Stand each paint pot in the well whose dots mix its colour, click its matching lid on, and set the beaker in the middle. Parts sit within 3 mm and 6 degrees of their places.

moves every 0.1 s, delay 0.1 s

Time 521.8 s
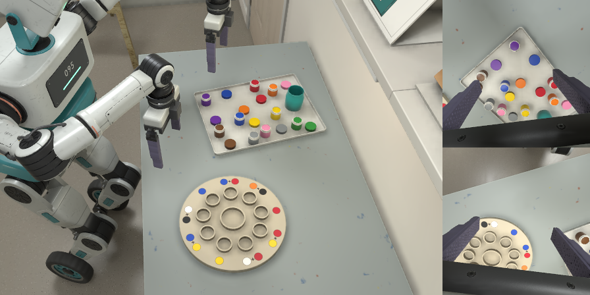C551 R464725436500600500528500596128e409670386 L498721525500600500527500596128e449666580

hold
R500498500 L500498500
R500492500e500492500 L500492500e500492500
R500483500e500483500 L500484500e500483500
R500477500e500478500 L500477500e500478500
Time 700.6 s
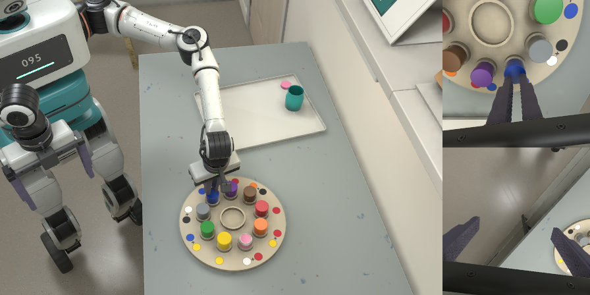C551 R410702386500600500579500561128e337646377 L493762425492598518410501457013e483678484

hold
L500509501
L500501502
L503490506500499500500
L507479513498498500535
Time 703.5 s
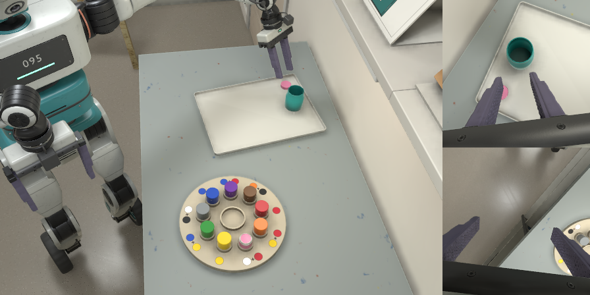C551 R411702385500600500579500561128e337646377 L560752544533590470433500426048e464684578

L513530524e506503494
L506540508e507503492
L501538500e509502492
L500530500e508499492
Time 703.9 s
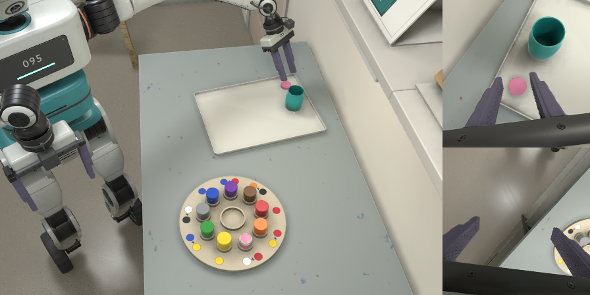C551 R411702385500600500579500561128e337646377 L563765550535589469434500424048e467685576

L500520500500499499500e505496495
L500512501e503496497
L499506500
hold
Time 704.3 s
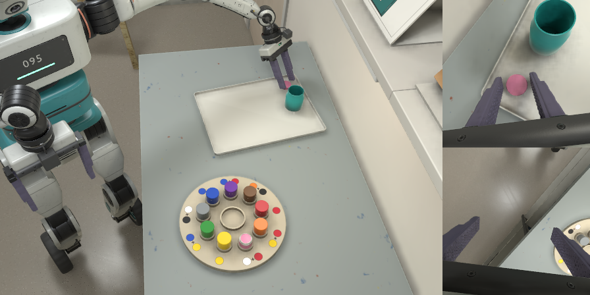C551 R411702385500600500579500561128e337646377 L563773550536588470435500424048e470684573

L500500500
hold
hold
L500502500
L501504501500500500485
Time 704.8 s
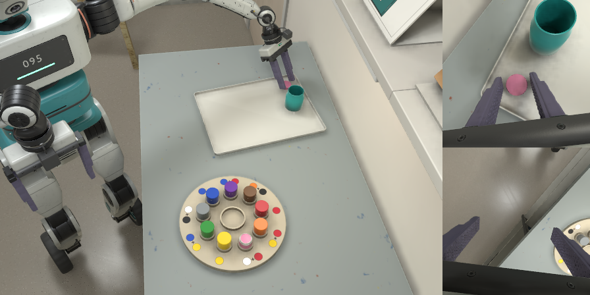C551 R411702385500600500579500561128e337646377 L563773550536588470435500424048e470684573

hold
hold
hold
hold
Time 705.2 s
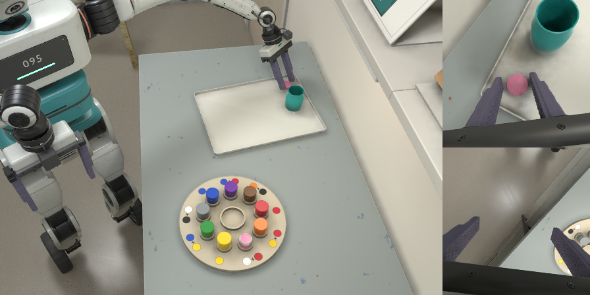C551 R411702385500600500579500561128e337646377 L563774551536588470435500424042e470684573

hold
hold
L500500500500500500493
L500500500500500500504
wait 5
L499494500
L499487499e497496505
L500477499e496493506
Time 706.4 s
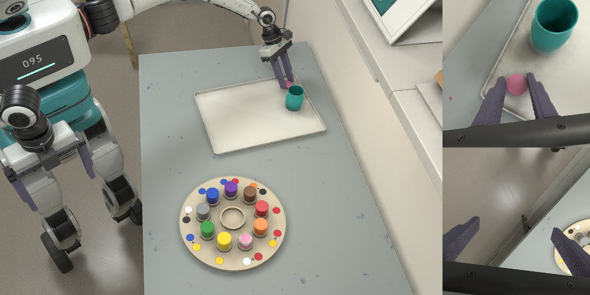C551 R411702385500600500579500561128e337646377 L563773551536588470435500424038e470684573

L500469499e491496509
L499461498
L498458493
L494468476
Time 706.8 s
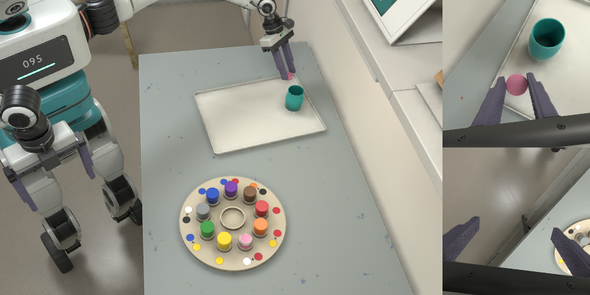C551 R411702385500600500579500561128e337646377 L563760550536588470435500424038e466682577

L490482459
L488493449
L487499447e503499497
L486500447e507502494
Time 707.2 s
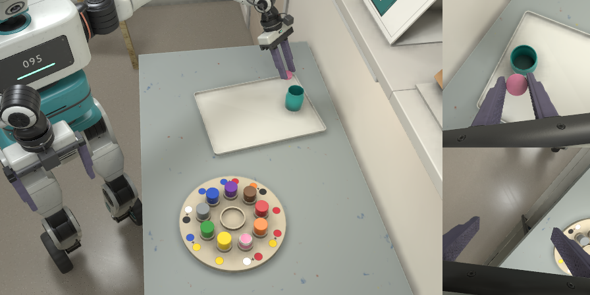C551 R411702385500600500579500561128e337646377 L558750532536588470435501424038e465680578

L486500447
L486501447
L486501447
L487500447
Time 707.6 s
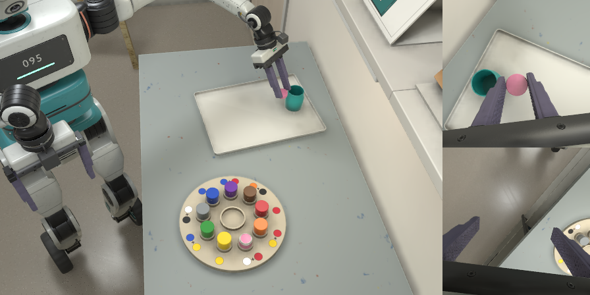C551 R411702385500600500579500561128e337646377 L553751512536588470435501424038e468679575

L487500447
L487501447
L487500447
L487500448
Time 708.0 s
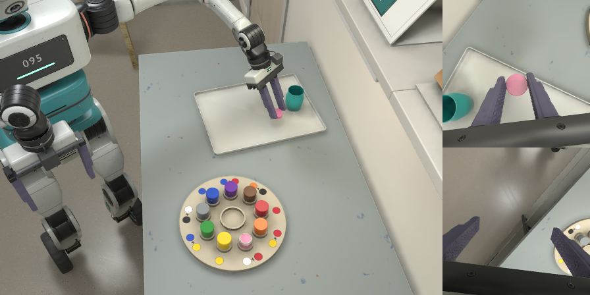C551 R411702385500600500579500561128e337646377 L546751488536588470435500424038e476678567

L487500448
L486500448
L486500448
Re499500500 L487500448e516496459
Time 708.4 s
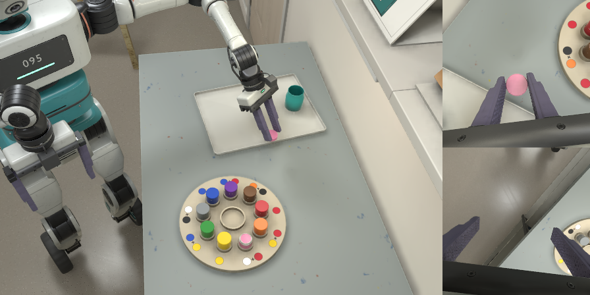C551 R411702385500600500579500561128e337646377 L540751465536588470435500424038e484678553

L487500447
L487499447
L487500448
L487501448
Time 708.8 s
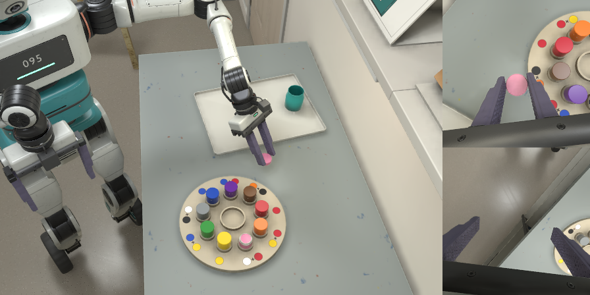C551 R411702385500600500579500561128e337646377 L534751442536588470435500424038e490677533

L487501448
L487500448e500499451
L487499448e495498450
L487499447e492500449
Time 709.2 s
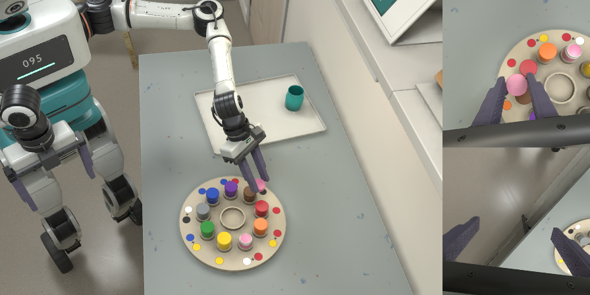C551 R411702385500600500579500561128e337646377 L527751419536589470435500424038e491677512

L486500448
L487501451
L489503457
L492510468
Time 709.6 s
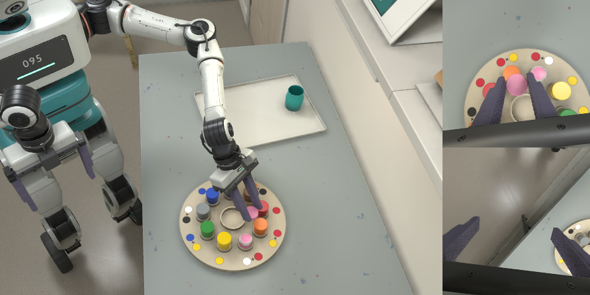C551 R411702385500600500579500561128e337646377 L520752394536589470435500424038e483679485

L495515479
L498515490
L500510497
hold
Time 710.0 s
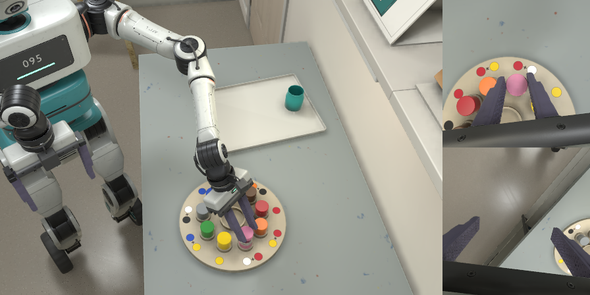C551 R411702385500600500579500561128e337646377 L518757386536588470435500424038e480682479

L500501500
L500500500
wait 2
L499503500
L499506500
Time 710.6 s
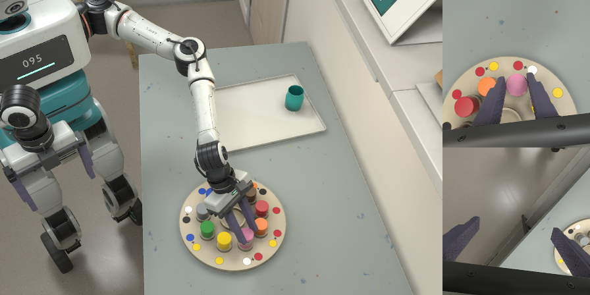C551 R411702385500600500579500561128e337646377 L518758386536588470435500424038e480683479

L500508500
L500509500
L500508500
L500505500500500500510
